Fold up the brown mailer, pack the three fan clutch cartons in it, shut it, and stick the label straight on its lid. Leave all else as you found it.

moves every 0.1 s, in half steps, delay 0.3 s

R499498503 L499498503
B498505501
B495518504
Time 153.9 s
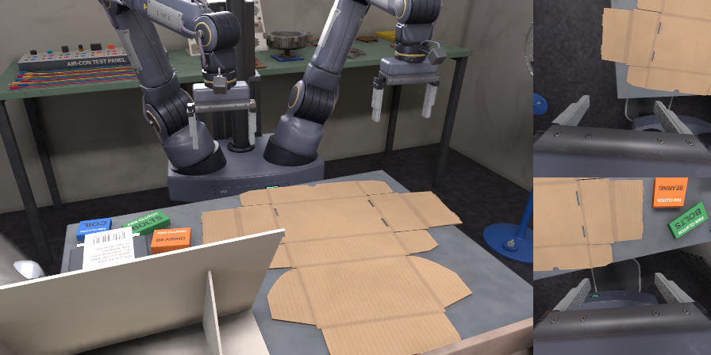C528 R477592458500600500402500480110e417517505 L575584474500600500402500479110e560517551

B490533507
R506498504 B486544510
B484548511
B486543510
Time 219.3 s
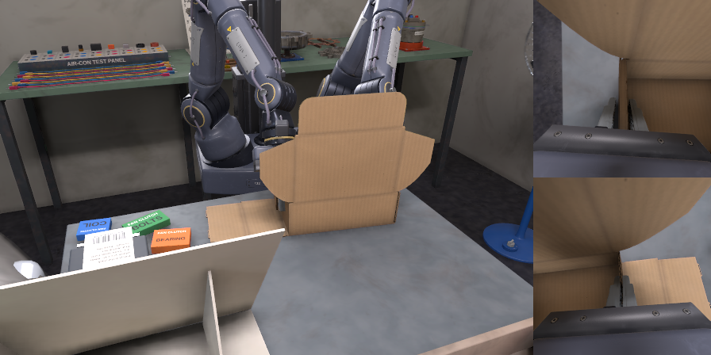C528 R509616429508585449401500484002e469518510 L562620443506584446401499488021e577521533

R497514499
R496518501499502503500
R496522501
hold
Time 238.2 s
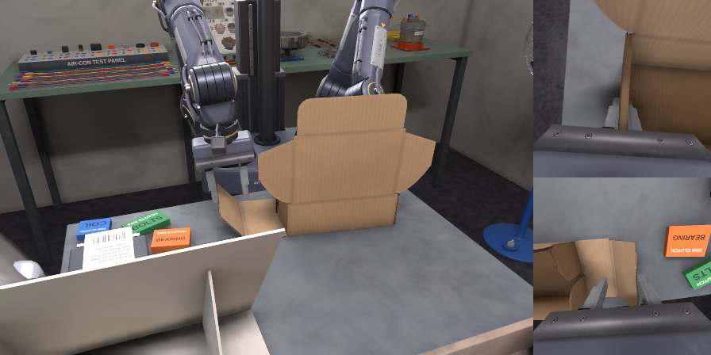C528 R482610432509600501402509482050e452522499 L561622450510582443402500483008e569518536

R453496495508498471460
R426504489505500474470
R428508488504500479500
R435524488503500481500
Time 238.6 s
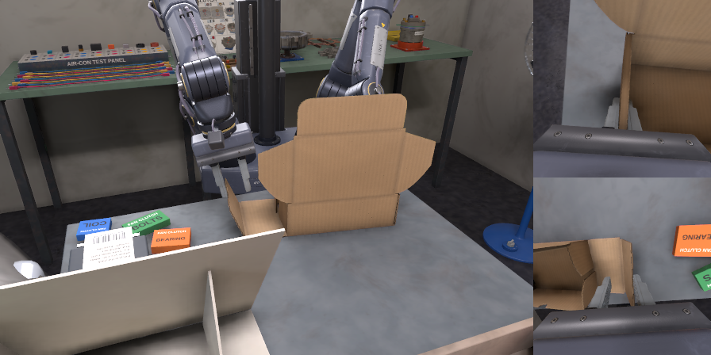C528 R485607432519598503404519482037e448522499 L561622450510582443402500483008e569518536

R442542489503500481500
R460556492503502480500
R482560499503500481500
R503548503503500481500
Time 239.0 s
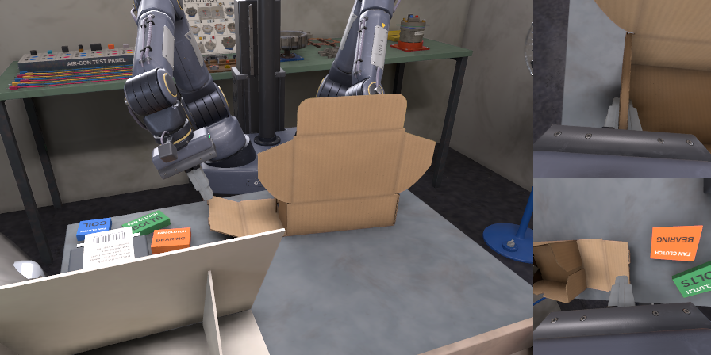C528 R470609429536593507409537482000e440524497 L561622450510582443401500483008e569518536

R517534504503500481500
R528516506504500483500
R533502508503500486500
R533492506502500488500
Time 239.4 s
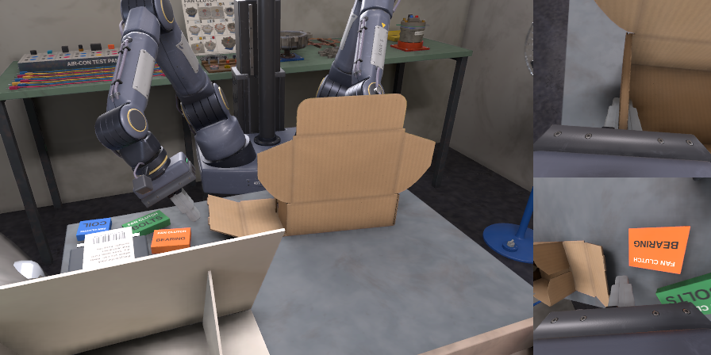C528 R464621429549587509415550484000e435529490 L561622450510582443401500483008e569518536

R526484507501500493500
R531468507501500493500
R536454509501500493500
R535452507
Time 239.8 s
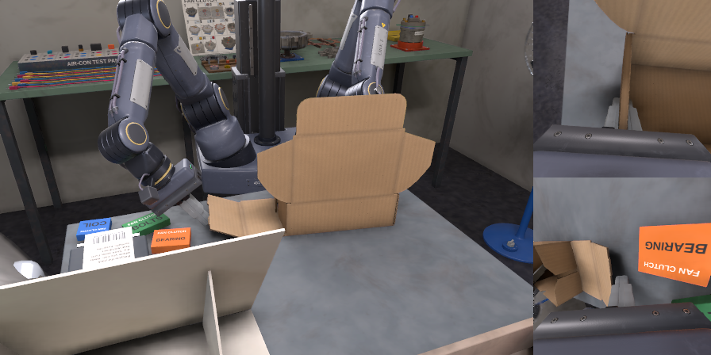C528 R470622430558581511421559485000e434531488 L560622450509582444401500483008e569518536

R533454506
R531456507e514484518
R531458507499500498540
R535462507500500500540
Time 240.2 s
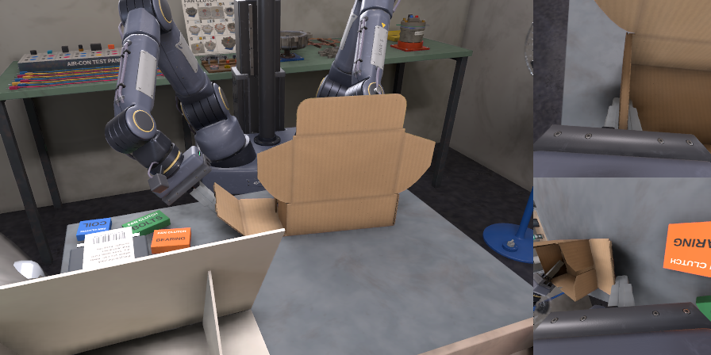C528 R476615431561578512423562486000e435529491 L560622450509582444401500483008e569518536

R539466506500500500540
R543474506499500503540
R547484505499500503540
R547494505496500501540
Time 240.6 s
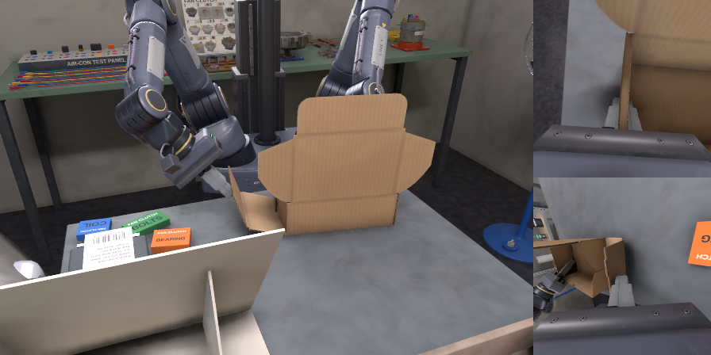C528 R482607432562578511423563486000e437526495 L560622450509582443401499483008e569518536

R546502503492500501536
R545508504489500500500 L503510497
R542510502489500500500
R525508503
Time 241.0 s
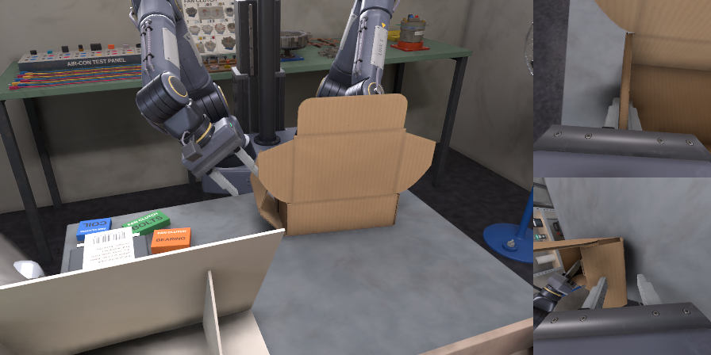C528 R492603433560579511422561485058e440524496 L561622450510582444402500482008e569518536

hold
hold
R500502500
R503502501498500501496
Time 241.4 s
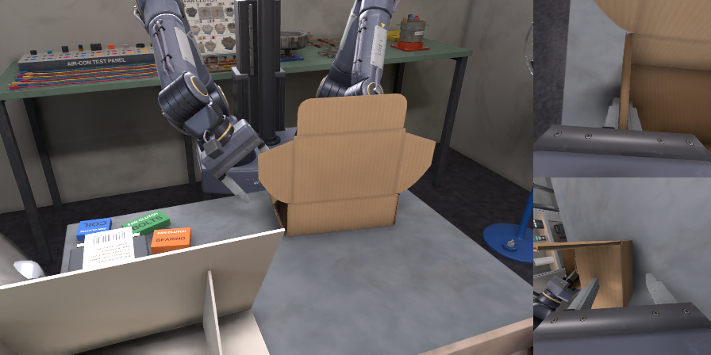C528 R499604433561579506423560481080e441524497 L561622450510582444402500482008e569518536

R519500503
R533498506496500501500
R542500509493500503496
R542502507491500504500
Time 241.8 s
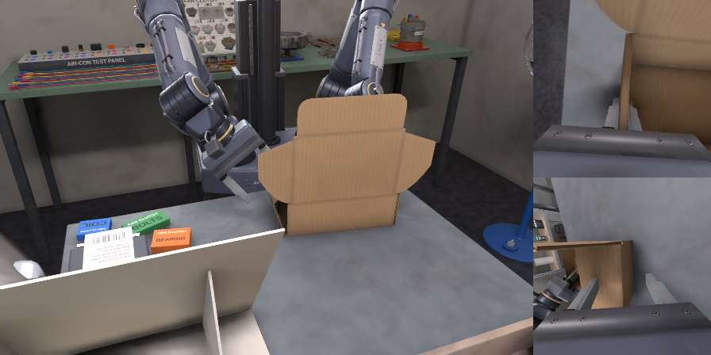C528 R500604433561579506423560481080e441524497 L561622450510582444402500482008e569518536

R539508506485502506496
R532514504480502508500
R521516504481502512496
R517514504484502513500
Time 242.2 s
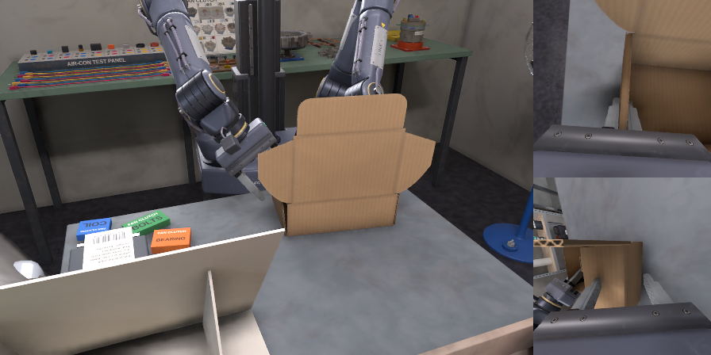C528 R507604435560580502422559478072e444523498 L561622450510582444402500483008e569518536

R510514503484504515496
R507516501483506516500
R503524501480508521496
R500532500478510526500
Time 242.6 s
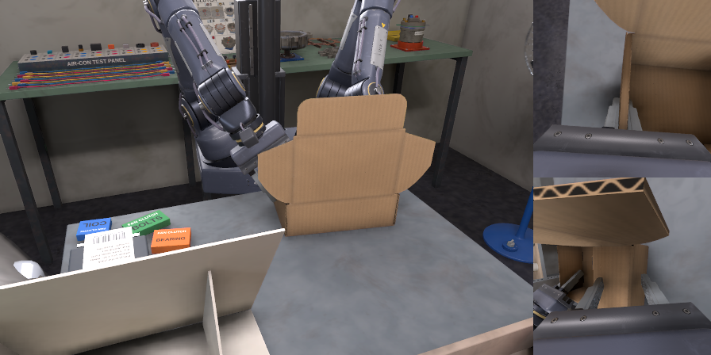C528 R512607435554584491418550473064e446521500 L560622450510582444402500483008e569518536

R498534501477510529496
R494532500475512529500
R494532500474514528496
R491528499476514527500
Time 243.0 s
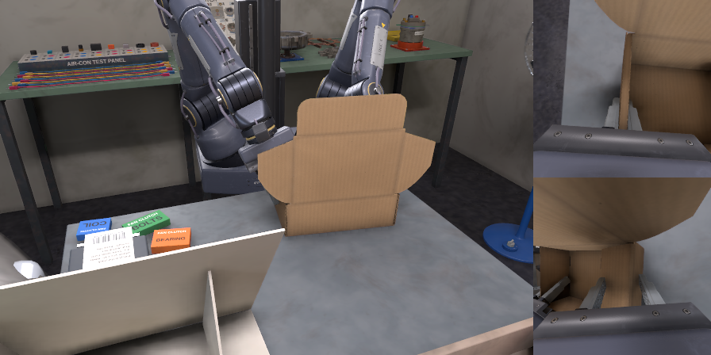C528 R512612435540588477410534472056e452519504 L560622450510582444402500483008e569518536

R487516499479514523496
R483506496484512519500
R483502496492508512496
R483502496
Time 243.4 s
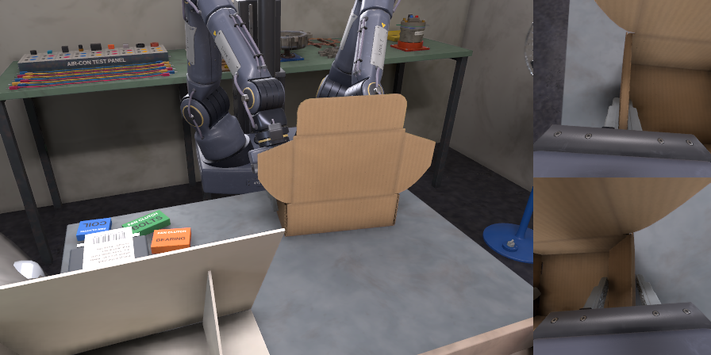C528 R511618435520589458403511476048e466517511 L560622450510582444402500483008e569518536

R486504497499500503496
R490506496
R494504496500500500496
hold
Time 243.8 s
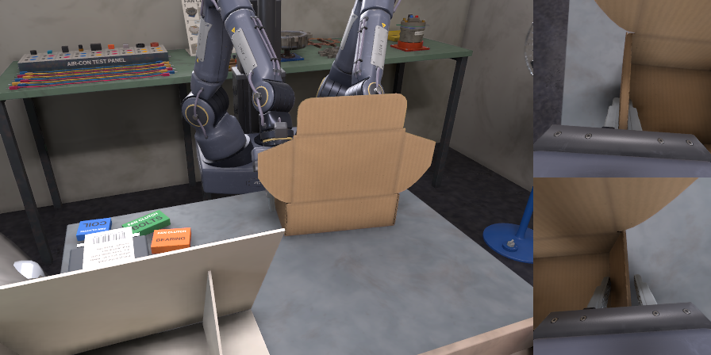C528 R509619435510587451402501481040e475517516 L560622450509582444401499483008e569518536

R495500498501502502496
hold
R495500498500500500496
hold
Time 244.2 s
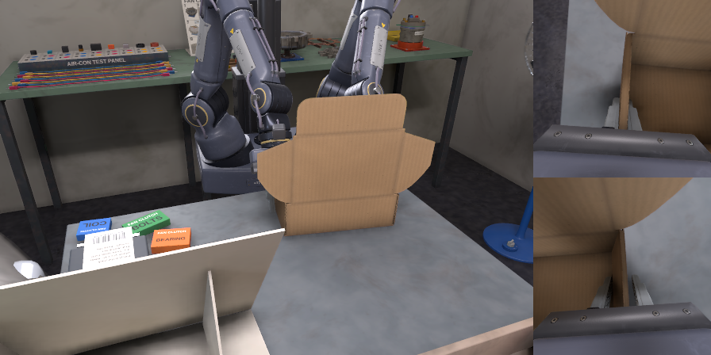C528 R508620434510587451402501481033e475517515 L560622450510582444402500483008e569518536

R493502499498502501496
hold
R495500498501500502496
hold
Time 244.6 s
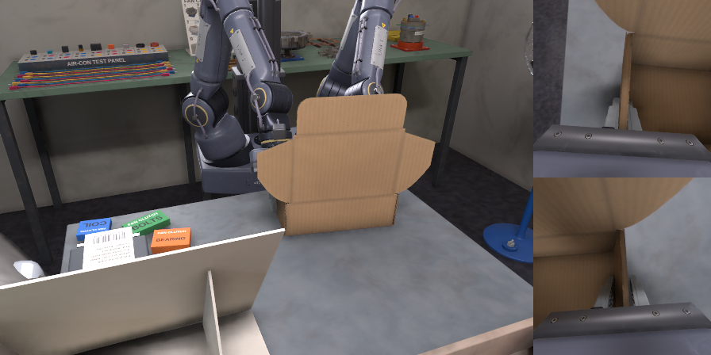C528 R508620435510587451402501481026e475517515 L560622450509582444401499483008e569518536

R495500498500500500496
R495500498
R497500499498500501496
hold
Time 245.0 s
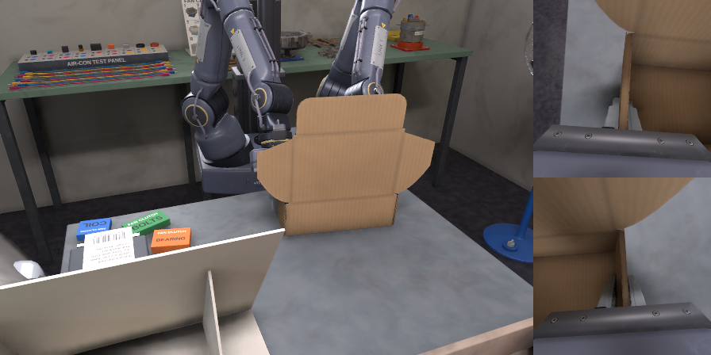C528 R508620435509587451402500481019e475517515 L560622450509582444401499483008e569518536

R500500500500500500496
hold
R500500500500498500497
hold
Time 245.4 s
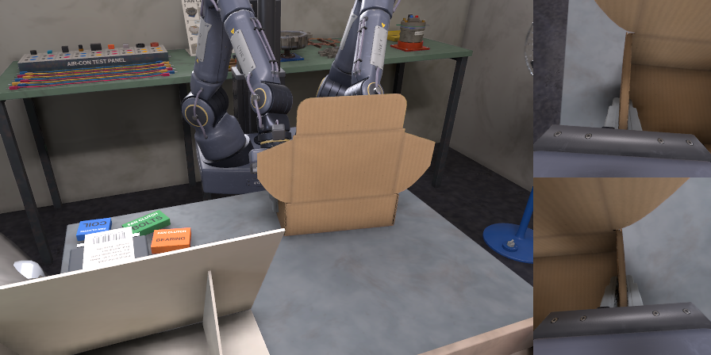C528 R507620434509587451402500482013e475517516 L560622450509582444402499483008e569518536

R503498501
hold
hold
hold
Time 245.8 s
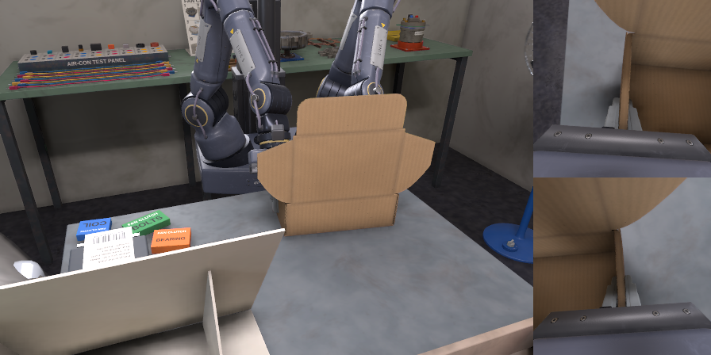C528 R507620434509587451402500482009e475517515 L560622450510582444402499482008e569518536

hold
hold
hold
R501506502
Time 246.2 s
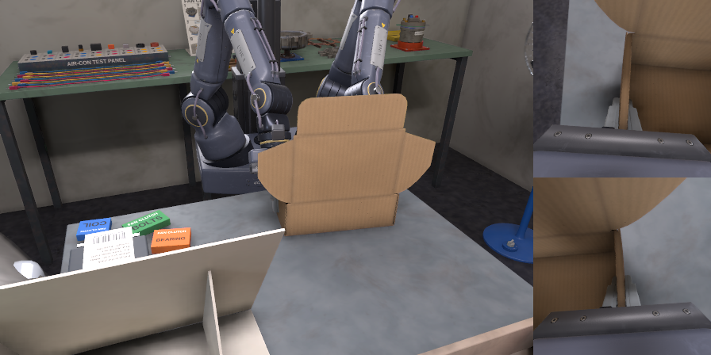C528 R507620434508587451402499482009e476518516 L560622450509582444402499482008e569518536

R501512502
R501520502499500498504
R501526502500500500495
R501534502
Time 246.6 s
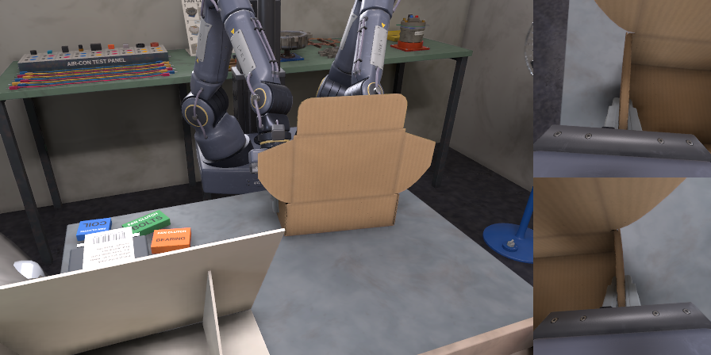C528 R507620434508587451402499482009e476518515 L560622450510582444402499482008e569518536

R501538502500498500496
R500532500497500499497
R500532500
hold
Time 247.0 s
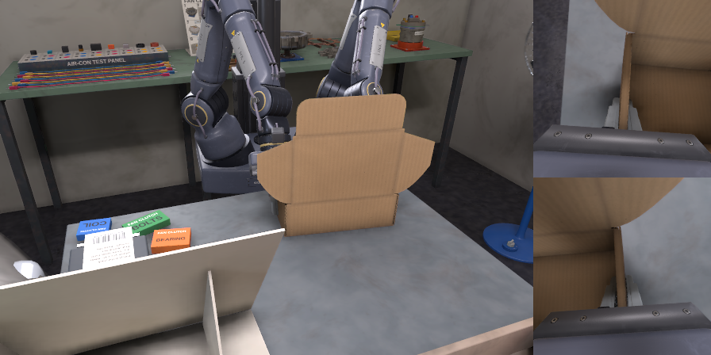C528 R507621434509587451402500482013e476518514 L560622450510582444402500482008e569518535

hold
hold
R501500497500500500500 L501500497500500500500
hold
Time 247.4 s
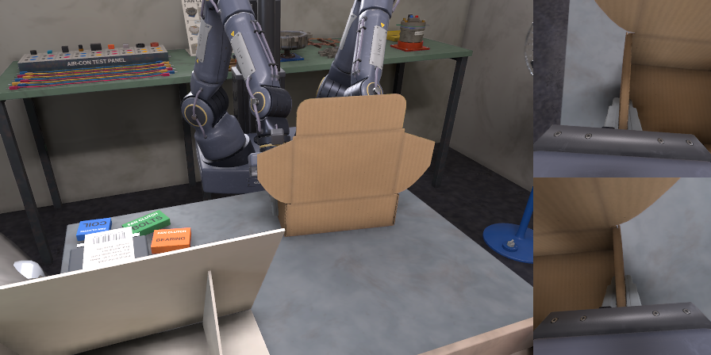C528 R507622434509587452402500482010e476518514 L560622450510582444402500482008e569518535

hold
hold
R499504503
R499504503496500500497
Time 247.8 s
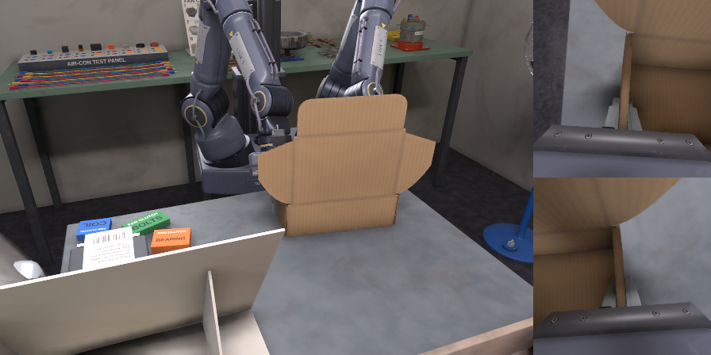C528 R507622434508589455402500482010e474518513 L560622449510582444402500482008e569518536

R497516503493500499500
R497530503491498499500
R495534504493498499500
L498502501
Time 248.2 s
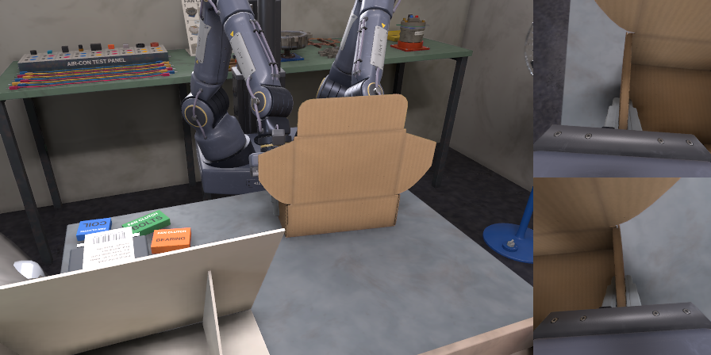C528 R507622434509588453402500482010e475518514 L561622449510582444402500482008e569518536

hold
hold
hold
hold
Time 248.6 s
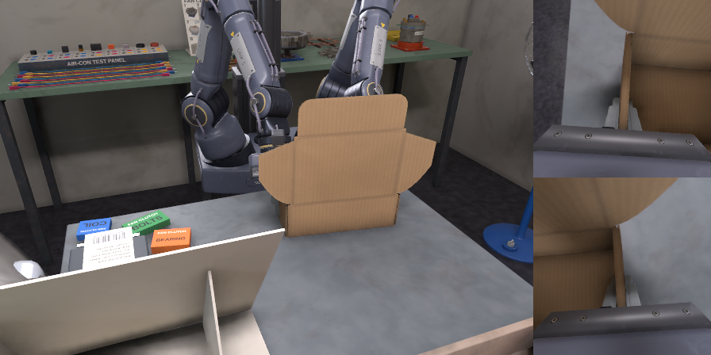C528 R508622434509587452402500482009e476518513 L561622449511582444402500482008e569517535

L500500500500500500500
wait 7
L500500500500500500510
hold
hold
hold
hold
hold
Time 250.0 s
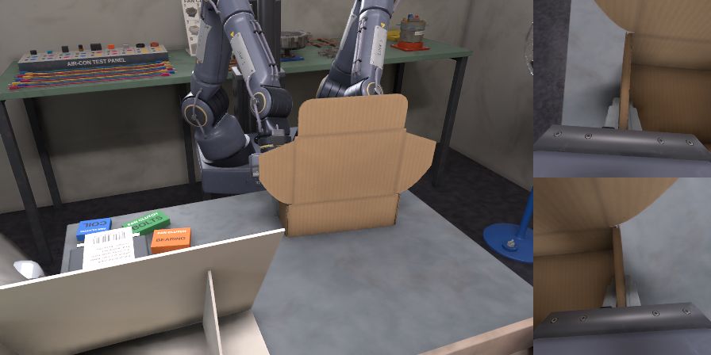C528 R508622434509587452402500481009e475518513 L561622450511582444402500481016e569518535

L497488493
L498476484
L501478476504500500500
L505490474510500503500
L504504479512500502500
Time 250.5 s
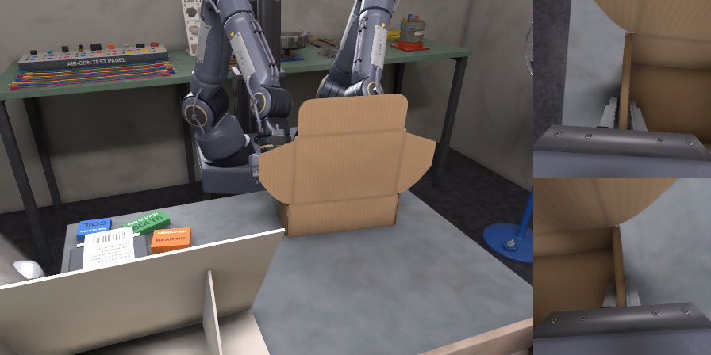C528 R508622434509587452402500482009e475518513 L560621449510582444402500482018e569518536

L503512486510500503500
hold
hold
L500500500
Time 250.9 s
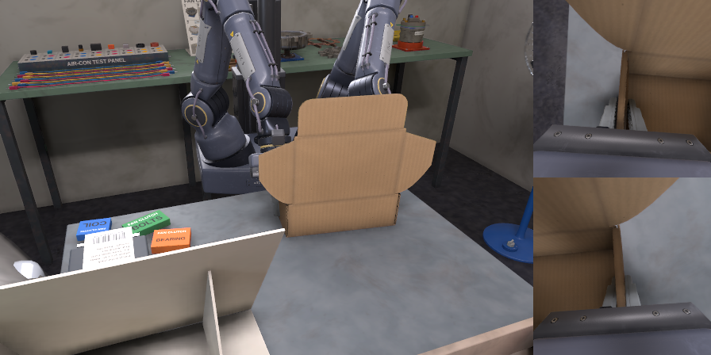C528 R508622434509587452402501481009e475518513 L561618445509585448402500482018e572519533

L500500500500500500491
hold
hold
hold
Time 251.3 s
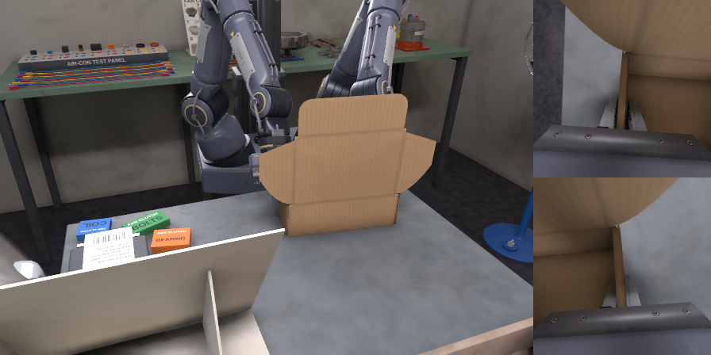C528 R508622434509587452402500481009e475518513 L561620444509586450402499482018e573520532

hold
L496500500500502500497
hold
hold
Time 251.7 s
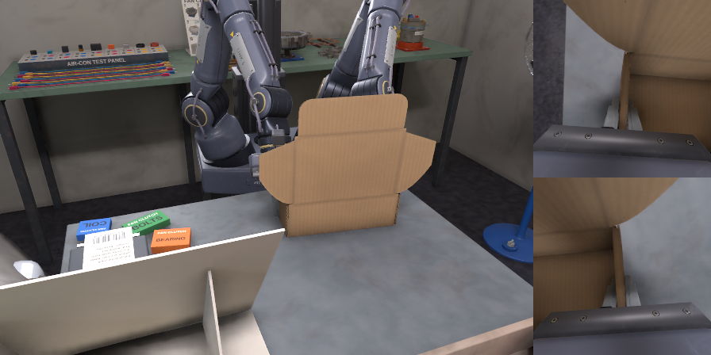C528 R508622434509587452402500481009e475518513 L562620444509587451402499481010e573520532

L496498500
L496498500501502502504
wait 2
R498500501500500500500 L498500501500500500500
L498500501500500500504
L501500502500500500497
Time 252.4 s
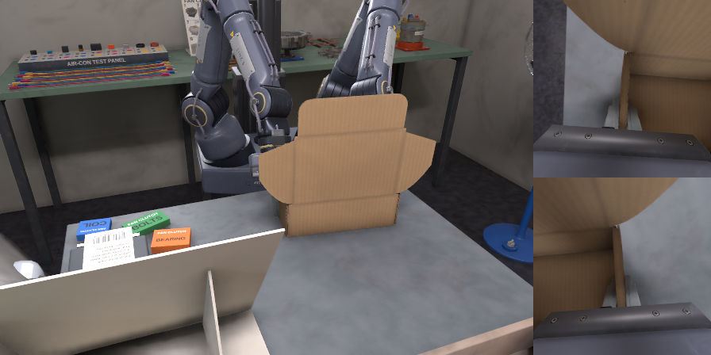C528 R508622434510587452402501481009e475518513 L562620444510587451402500481008e573520531

hold
hold
L501498502500500500497
hold
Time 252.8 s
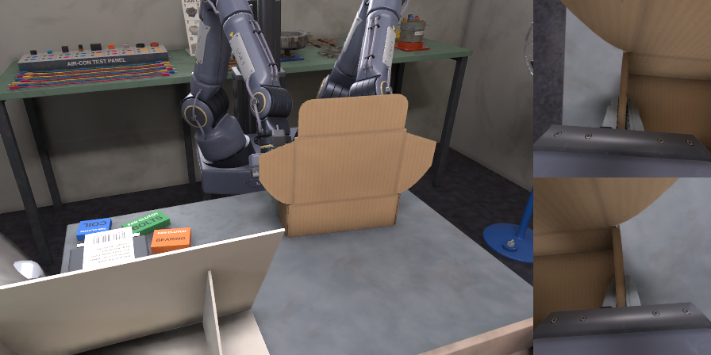C528 R508622434509588453402500481009e475518513 L561620444510587451402500481012e573520532

L501498504501500502500
R498500501
L499498503501500502504
hold
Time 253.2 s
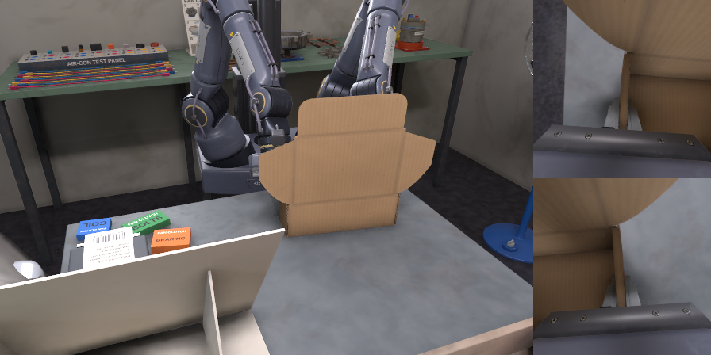C528 R508622434509588453402501481009e475518513 L562620444510587451402501481008e573520532

hold
hold
L501500502501500502497
L501500502
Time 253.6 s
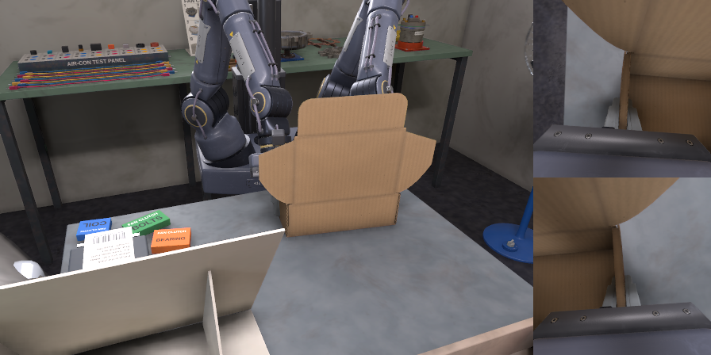C528 R508622434510588453402501481009e475518513 L562620444510587451402501481008e573520532

hold
hold
hold
L501504502500500500497
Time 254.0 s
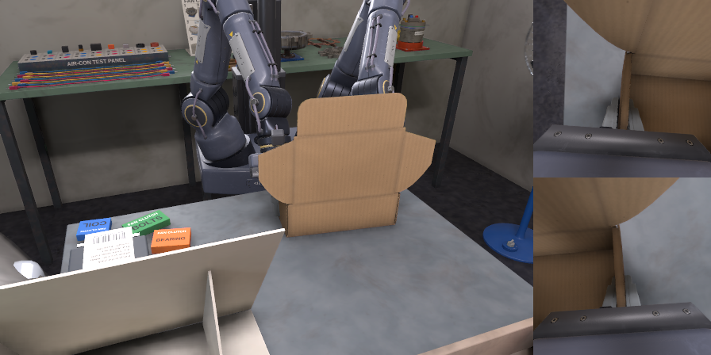C528 R508622434510588453402501481009e475518513 L562620444509587451402500481012e573520532

L501510504
L501516504
L501524504
L501528504498500501504
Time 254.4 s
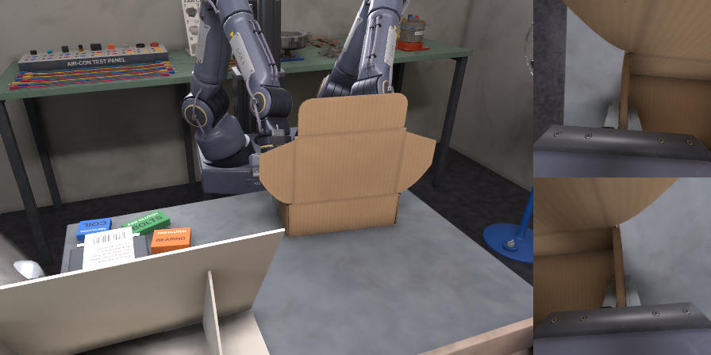C528 R508622434510588453402501481009e475518513 L562620444509587451402500481009e573520532

R500500500500500500500 L500500500500500500500
hold
hold
L499498503498500501497
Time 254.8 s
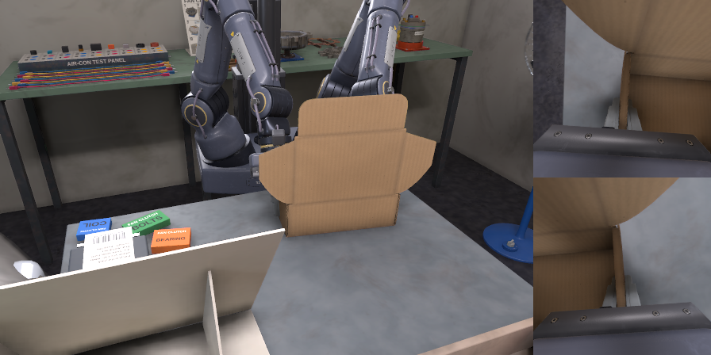C528 R508622434509588453402500482009e475518513 L562620444509587451402500481008e573520531

hold
L499502503
L500520504497500499500
L500532504497500499497
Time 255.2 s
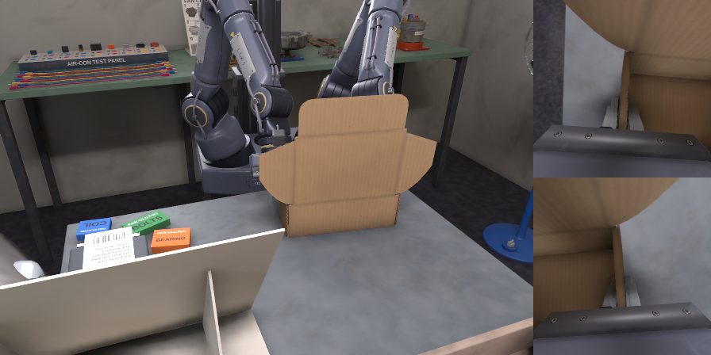C528 R508622434509588453402500482009e475518513 L562620444509587452402500481012e573520531

L500534506
hold
L500534506
L500534506500500500504
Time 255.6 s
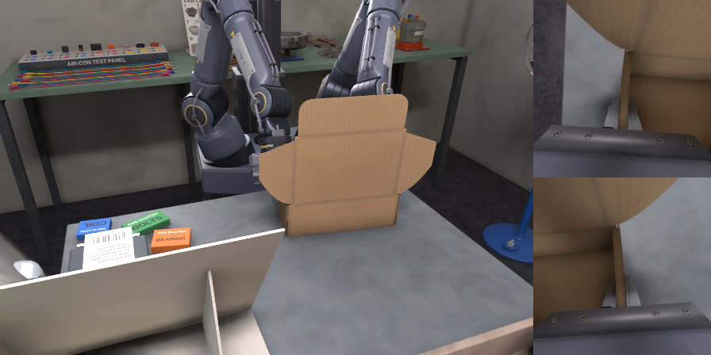C528 R508622434509588453402500482009e476518513 L562621444509586450402500482009e572520531

hold
hold
L500500500
L503492497497500499497
hold
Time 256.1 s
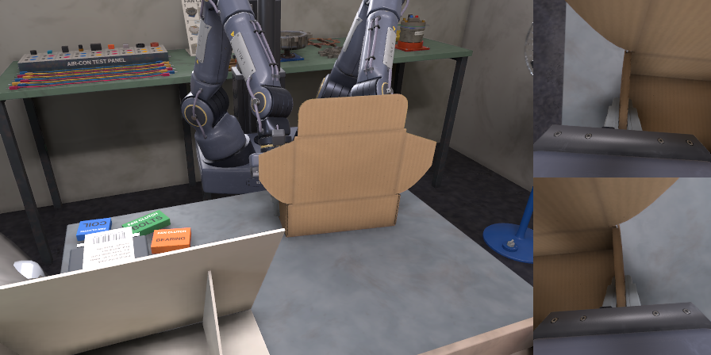C528 R508622434509588453402500482009e476518513 L562621444509586450402500482008e573520531

hold
L498496501
hold
hold
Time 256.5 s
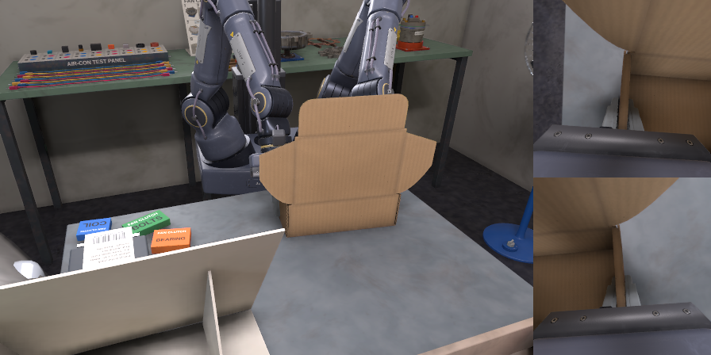C528 R508622434509588453402500481009e475518513 L562621443509587451402500481013e573521531

hold
hold
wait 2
L499498503500500500503
hold
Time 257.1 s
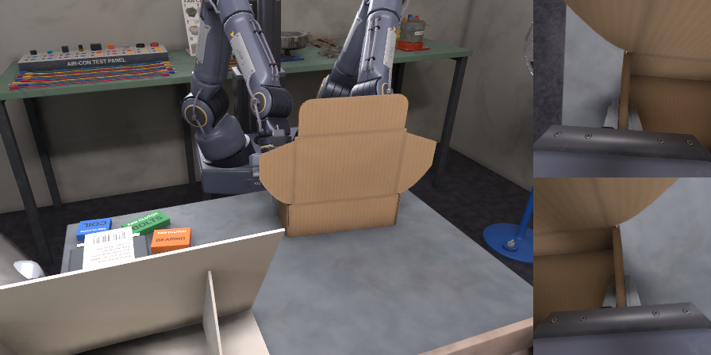C528 R508622434509588453402500482009e475518513 L562621443509586450402500482010e573520531

hold
hold
L498500501
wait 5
L500498504
hold
hold
hold
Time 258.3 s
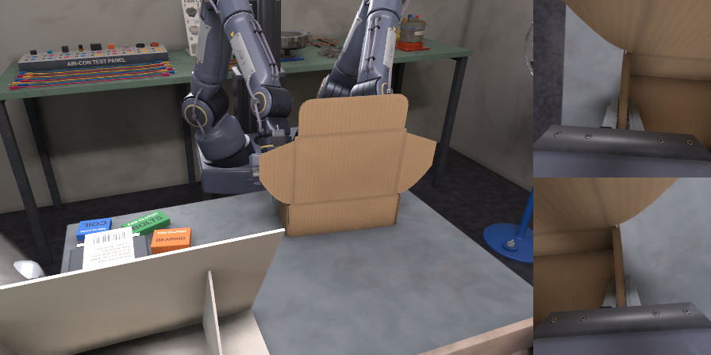C528 R508622434509588453402500482009e475518513 L562621443509586450402500482013e573520531

R499500503500500500523 L499498503500500500519
hold
hold
hold
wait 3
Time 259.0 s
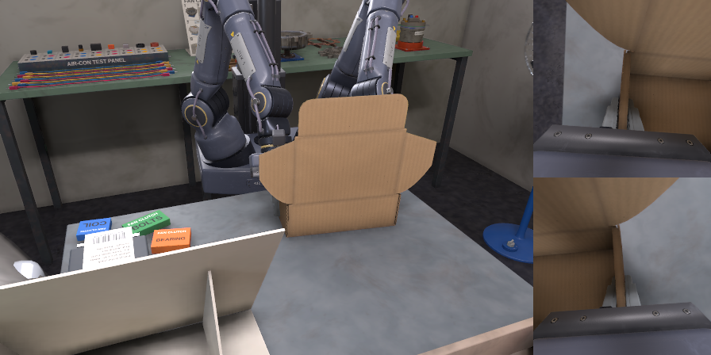C528 R508622434509588453402500482009e475518513 L562621444509586450402500482013e573520532

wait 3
R500498500 L498496501
R500490500e506490500 L498488501e501490497
R500476500e506476500 L500474500e501476497
R498460501e502462499 L501460502e499462498
